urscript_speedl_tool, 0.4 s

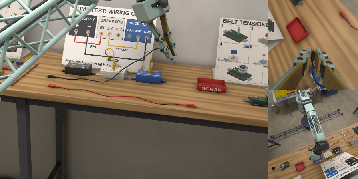R 177 432 1517, 46 89 -1, -70 36 -62, 10. Camera 586, 3 37 93, 100 -7 0

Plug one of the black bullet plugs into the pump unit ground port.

speedl(in_tool([-0.047, 0.025, -0.019, -0.16, -0.41, 0.60]), a=5)
rq_move(255)
